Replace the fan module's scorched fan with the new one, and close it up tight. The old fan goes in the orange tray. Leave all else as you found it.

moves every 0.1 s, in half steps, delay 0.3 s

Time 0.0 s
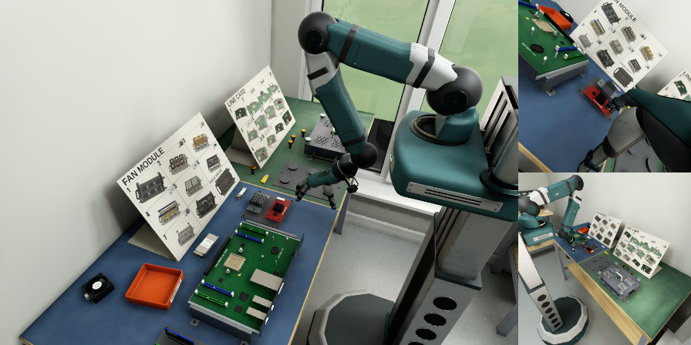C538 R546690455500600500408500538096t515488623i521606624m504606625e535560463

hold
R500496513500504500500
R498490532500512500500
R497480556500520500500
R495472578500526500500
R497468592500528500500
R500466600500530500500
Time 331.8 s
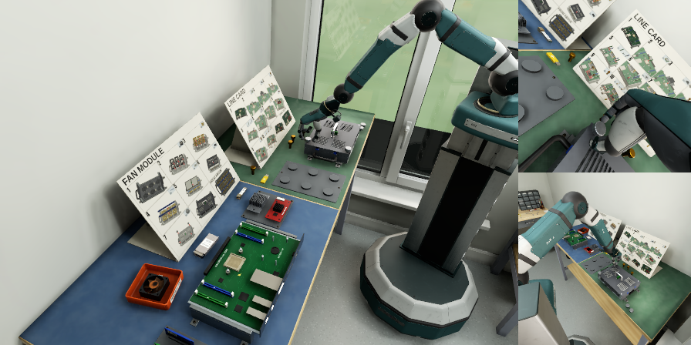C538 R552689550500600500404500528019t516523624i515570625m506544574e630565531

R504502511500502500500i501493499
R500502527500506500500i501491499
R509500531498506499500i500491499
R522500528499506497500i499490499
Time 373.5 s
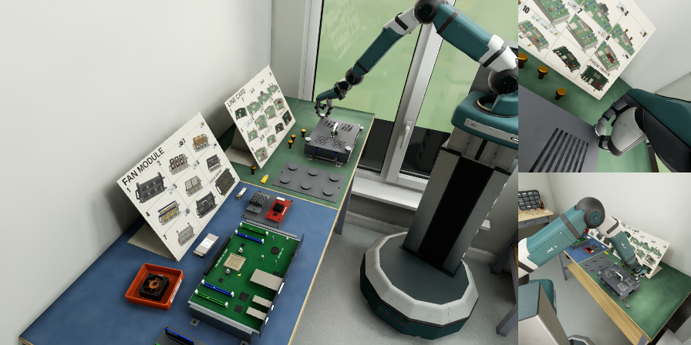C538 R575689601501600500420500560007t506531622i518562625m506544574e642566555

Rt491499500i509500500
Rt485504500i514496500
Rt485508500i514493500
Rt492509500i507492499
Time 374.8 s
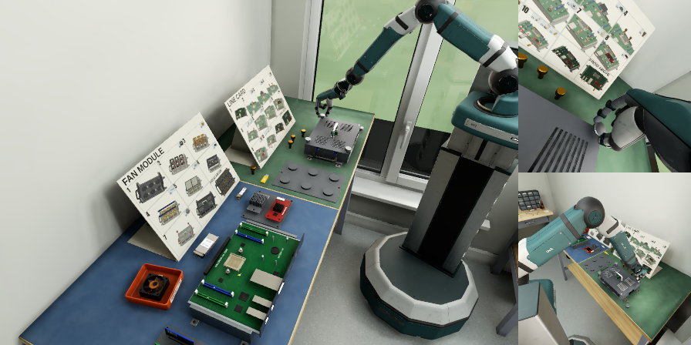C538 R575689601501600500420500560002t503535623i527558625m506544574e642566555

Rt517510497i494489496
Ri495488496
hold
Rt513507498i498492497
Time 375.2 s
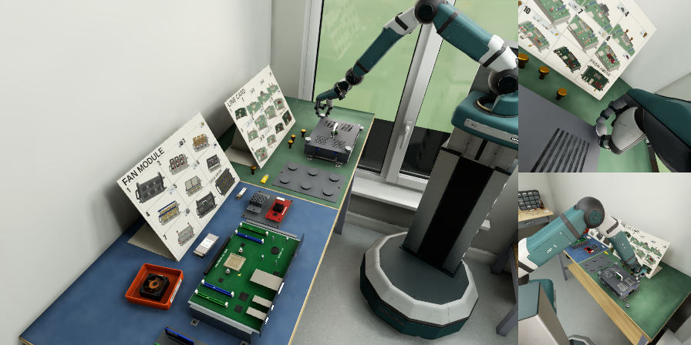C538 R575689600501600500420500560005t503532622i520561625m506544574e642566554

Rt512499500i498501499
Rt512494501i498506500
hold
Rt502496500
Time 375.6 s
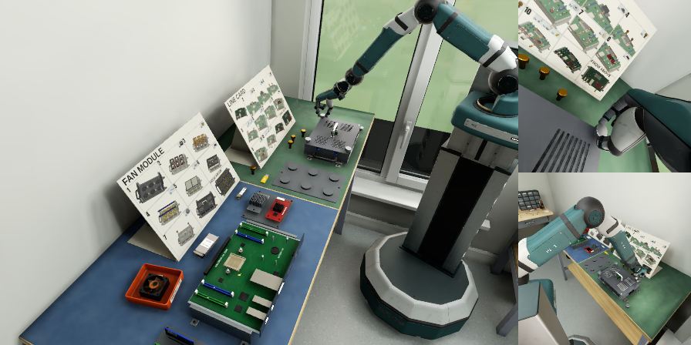C538 R574689600501600500420501560010t509529623i516563625m506544574e642566554

Ri500501500
Rt499499500i501501500
Rt500501500i500501500
Rt499501501
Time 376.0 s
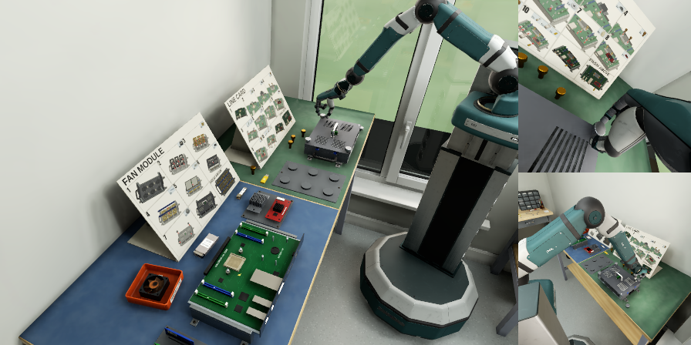C538 R575689601501600500420501560017t517524623i515567625m506544574e642566555

Rt499501501m500499501
hold
R503488499t499497500i500504500
R505466498
R529460496503498499500
R565472494509494495500
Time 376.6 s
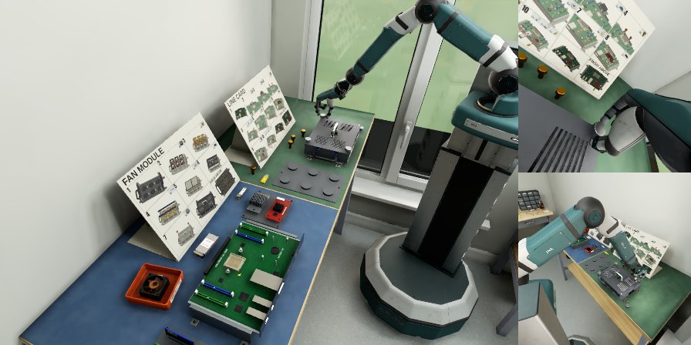C538 R575689601501600500420501561016t516525624i515568625m507544575e642565555

R588486492512492495500
R598494490511492492500
R598498490511492492500
R597500492511494492500
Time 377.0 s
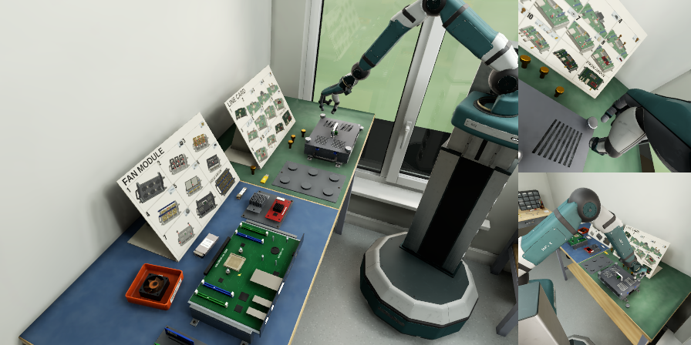C538 R585682600502600505419499558021t515522624i515572625m507544575e649556553

R597506494511494492500
R593516492510494489500
R574538494508496493500
R547568499504498495500
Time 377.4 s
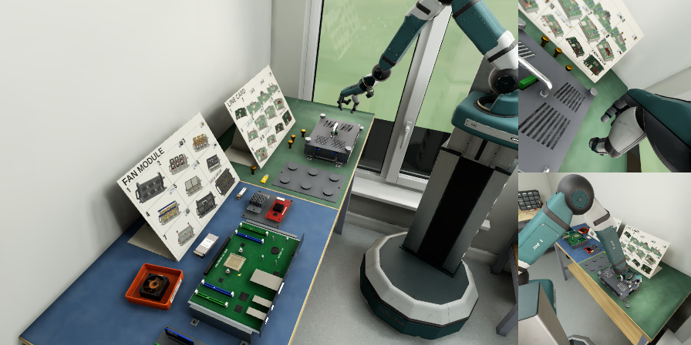C538 R606682598507599514416499554021t515522624i515572625m507544575e657549553

R524576501502500496500
R510562503
R504538500
R503516499
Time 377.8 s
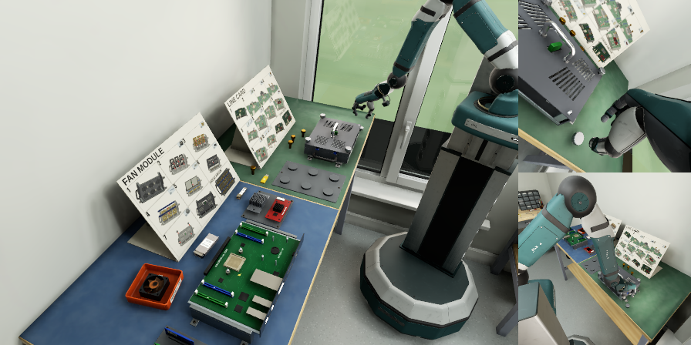C538 R620692597512598519414500552021t515522624i515572625m507544575e655556560

hold
hold
R499512502
R499522502
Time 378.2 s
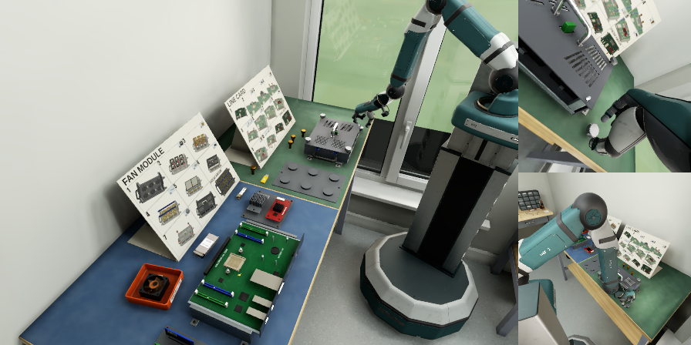C538 R621699597512597519415500552021t515522624i515572625m507544575e653561562

R499524502
R500518500
R501510498
hold
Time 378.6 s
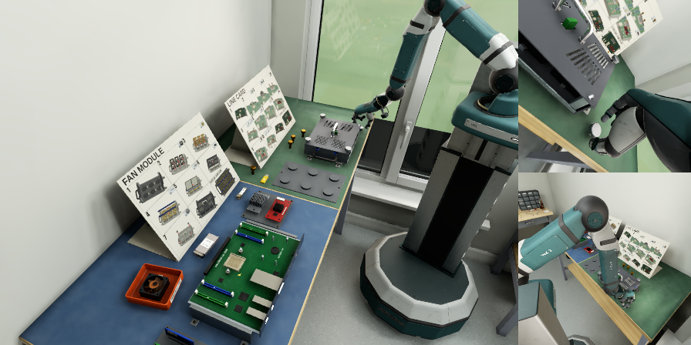C538 R621702598512597519415500552021t515522624i515572625m507544575e652564564

R500500500
Rt500504500i500495500
hold
Ri500495500
Rt500503501i500495500
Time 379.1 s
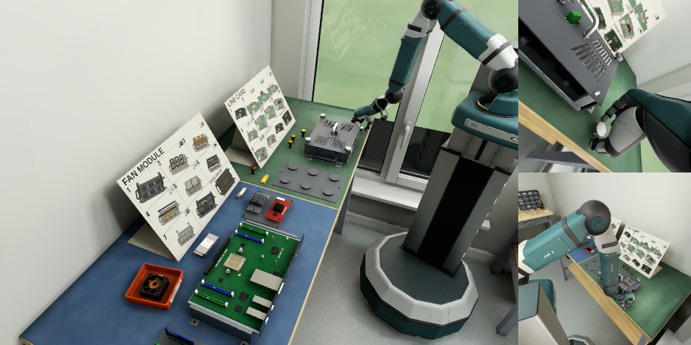C538 R621704597512597519415500552021t515522624i515572625m507544575e651565565

Rt500503501i500495500
Rt500503500i500495500
Ri500499500
Rt500504499i500496499m500500499
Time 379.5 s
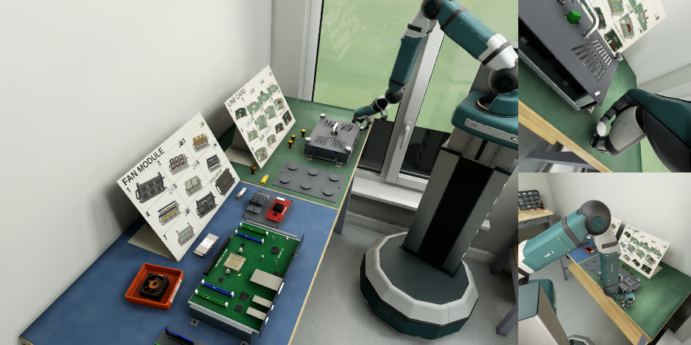C538 R621704597512597519415500552013t515526624i515566626m507544575e651565565

Rt500508498i501492497m500500497
Rt500510498i501490497
Rm500500497
Rt501511498m500500497
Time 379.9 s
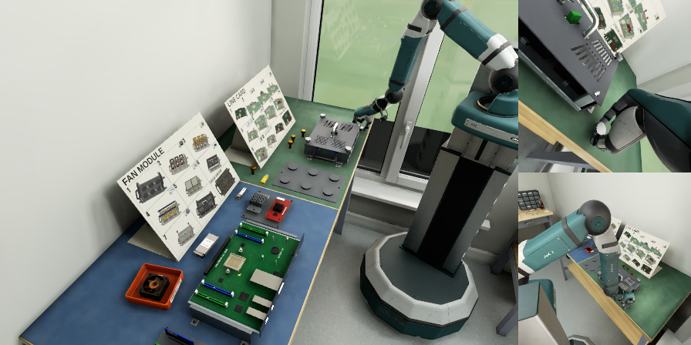C538 R621704597512597519415500552011t515527624i515564626m507544574e651565565

Ri501491497m500500497
Rm500500497
Rt501510497i502490497m500500497
R500496500m500500497
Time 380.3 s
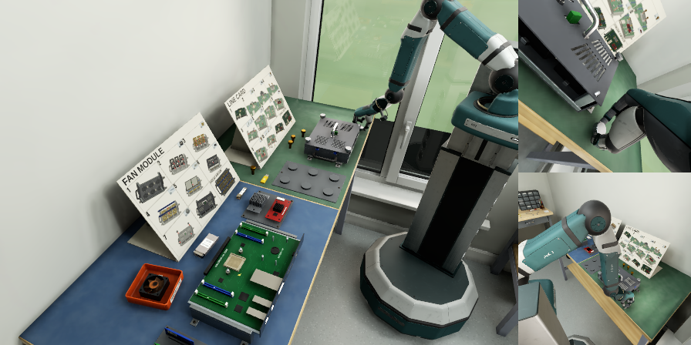C538 R621704597512597519415500552010t515528625i515563625m507544570e651565565

R500480500m500500497
R500458500
R501434498m500500497
R497418496
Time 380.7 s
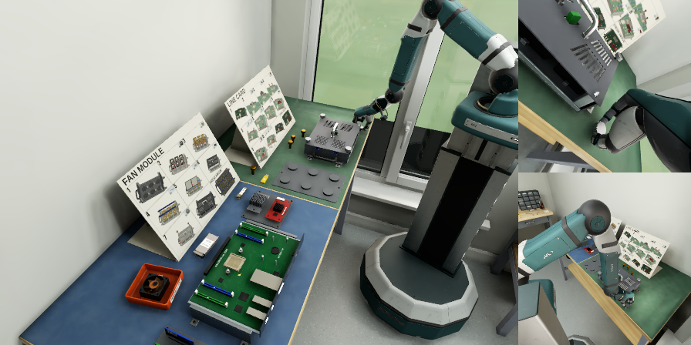C538 R621702598512597519415500552010t515529624i516563625m507544566e652564564

R489422477500494500500
R479436456500488500500m500501499
R469468440500484500500
R464498436498484499500
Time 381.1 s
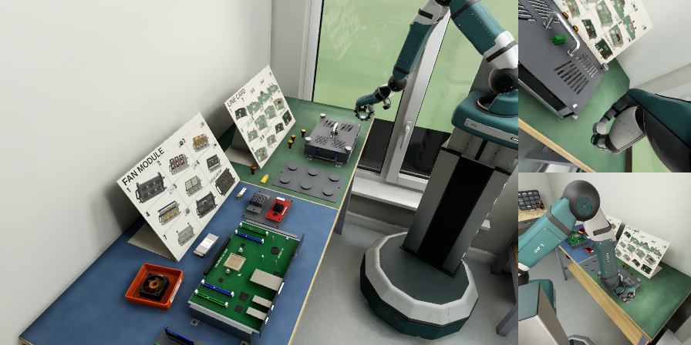C538 R620687595511597519414500550010t515529624i516563625m507544563e658550556

R475522455498488499500
R487532480
R495522493
hold
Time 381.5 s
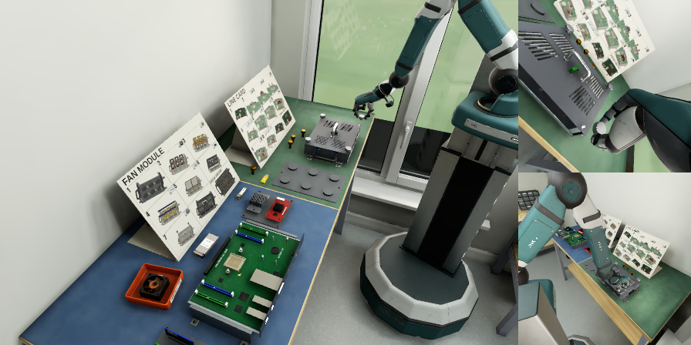C538 R614684584510597520409500541010t515529624i516563625m507545563e655547549

hold
hold
R499504502
R497506501t502511497
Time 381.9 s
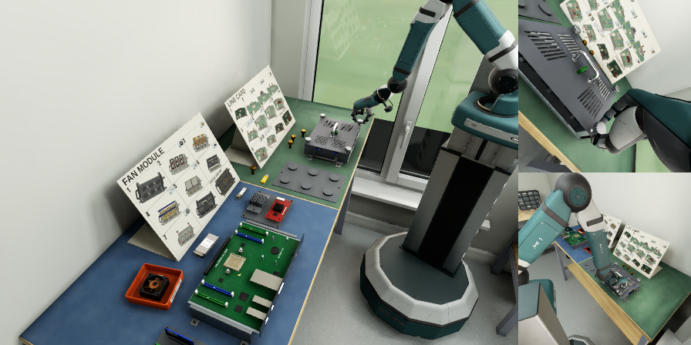C538 R613687583509598520409500540010t515529624i516563625m507545563e653550550

R498508499
R499508497
R500504500
hold
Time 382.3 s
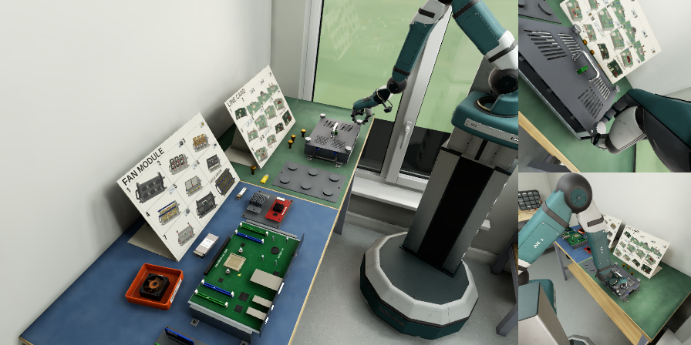C538 R613688583509598520409500540010t515529624i516563625m507545563e652551551

hold
R500500500496504503500
R500500500494510504500
R500500500490516506500
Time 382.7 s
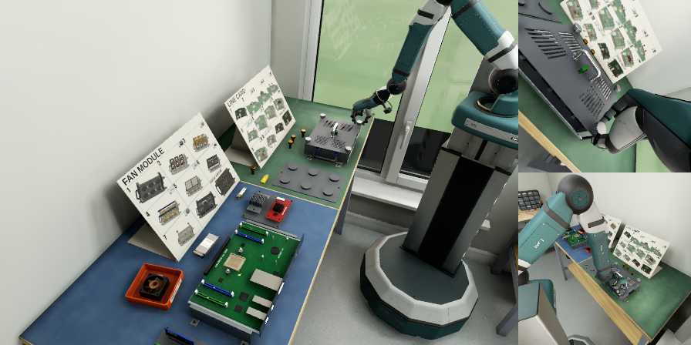C538 R613689583509598520409500540011t515529624i516563625m507545563e652551551

R501500503488518505500
R501500503488520507500
R501500503488520507500t504509498i500492498
R501500503488520507500t504508498i500493498
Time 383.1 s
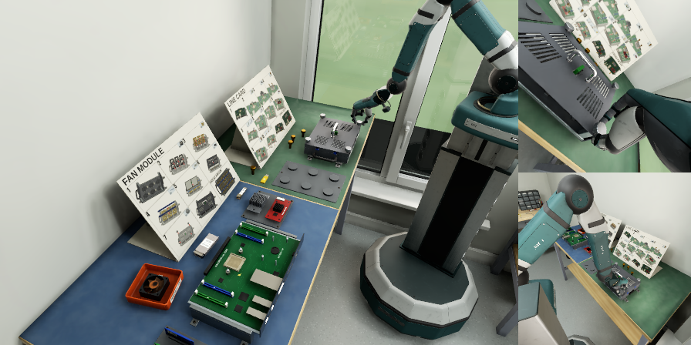C538 R613689583507599513413500550010t514529624i516563625m507545563e653551551

R501500503489518508500t504507499i500494499
R502500501492516507500t504506499i501495499m500500501
R502500501493512505500i501494499
R500496500t503508498i501492498
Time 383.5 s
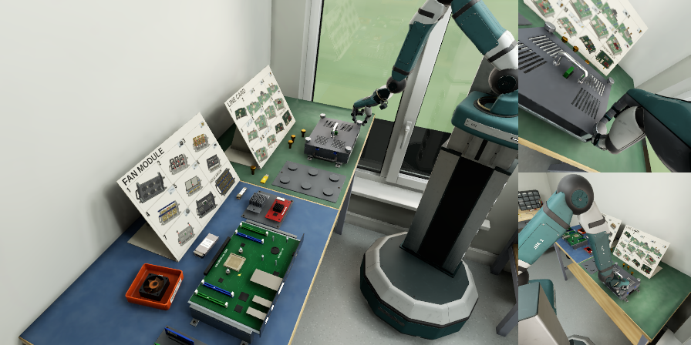C538 R613689583503600503422500562011t515528624i515563625m507545563e653551552

R500494500t502507498i501493498
Rt501505499i500494499m500500501
R500496500t501506498i501493498
Rt501507498i501492498
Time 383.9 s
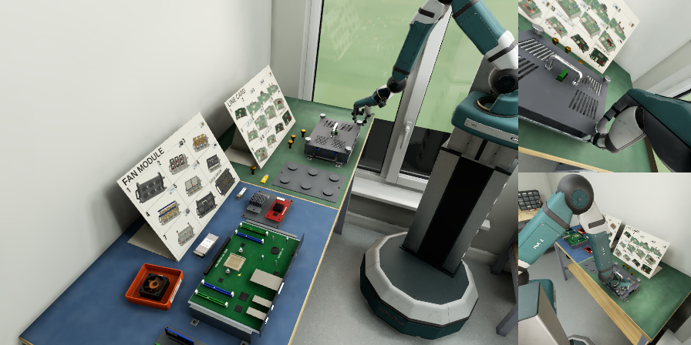C538 R613689583501600500425500566011t516529624i515564626m507545564e654551552

Rt501509498i501491497m500500499
R500500500i502490497
hold
Rt501510498
hold
Rt501508498i501492498
Rt500503499i500496499
Rt500499500i500501500
Rt500497500i500503500
Rt500495500i500505500
Rt499495500i500506500m500499504
Rt499497500i500504500m500500506
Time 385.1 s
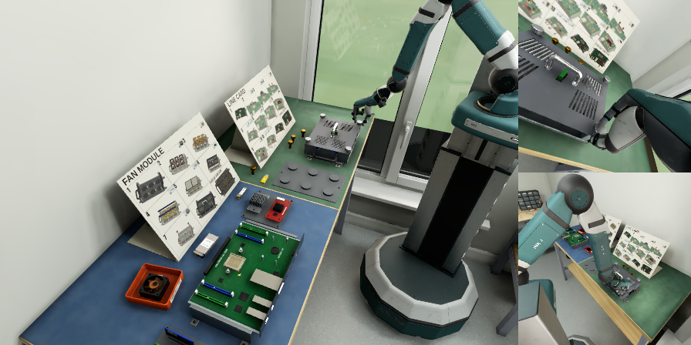C538 R613689583500600500425500566013t516527624i515565626m507545563e654551552

Rm499500506
R503500499m499500506
R513502495500502500500m499499505
R529504492500504500500m500500502
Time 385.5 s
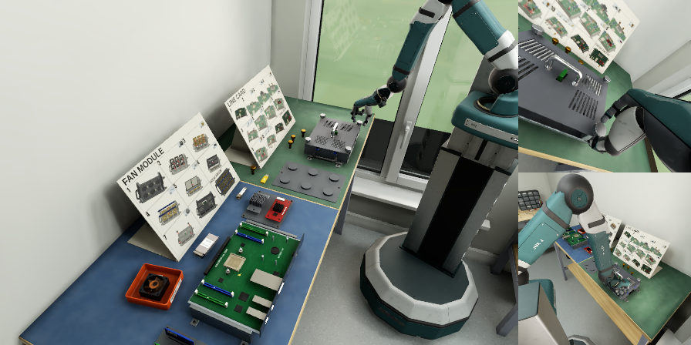C538 R613689583500600500425500566019t516523624i515570625m507544568e654551552

R534504494500506500500m500500502
R533502501500506500500m500500502
R497502525i500493499
R452500552
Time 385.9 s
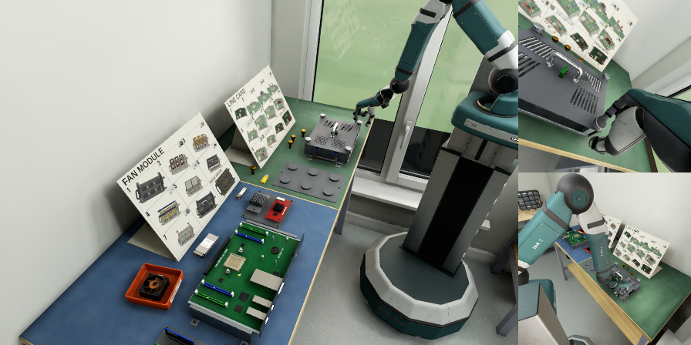C538 R617689583500600500427500568022t516523624i515576626m506544572e655550553

R449500535500498500500
R476500495500496500500i499500500
R489498477500494500500t502503500i500501500
R485498475500494500500t506504500
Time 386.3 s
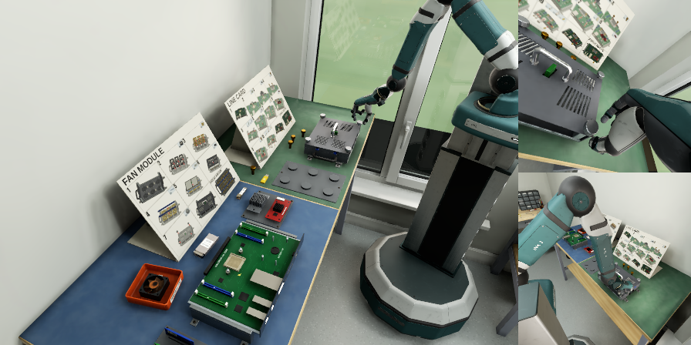C538 R612689589500600500428500569021t513521625i515569625m506543574e654552554

R475498483500494500500t507506500
R469500490502494501500t509509499
R502500472t509513499
R545498449t506515498
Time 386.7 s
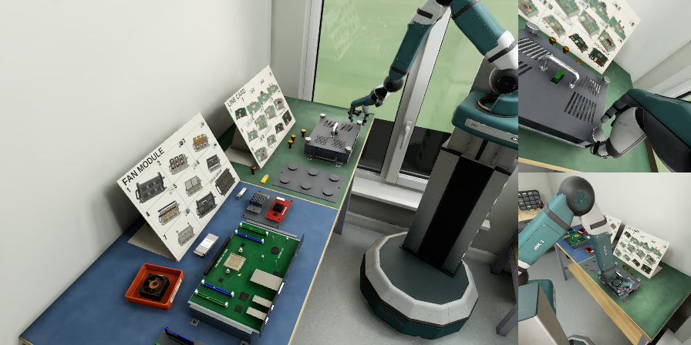C538 R610689585501600500424501565027t510515625i515570625m506543574e652552552

R551498465500502500500t501506499
R525500503500504500500t497498500
R513502524498506499500t496496501i499496500
R519502525498508499500
